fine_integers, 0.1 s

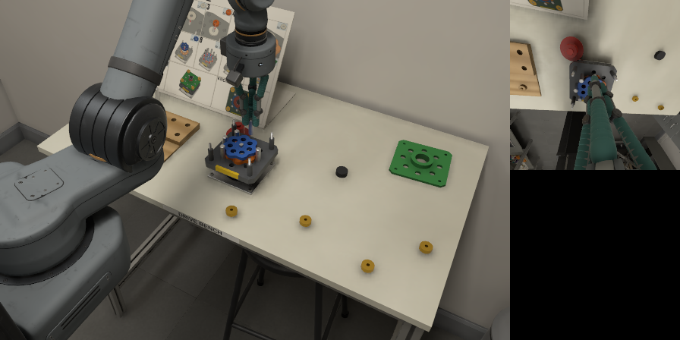R 597 -30 128, 0 0 -100, 78 -63 0, 11. Base. Camera -146 -461 781, 63 36 -69, 49 -87 0
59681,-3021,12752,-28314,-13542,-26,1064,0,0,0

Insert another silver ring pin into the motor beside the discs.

59682,-3019,11839,-28317,-13533,-23,746,3,5,0
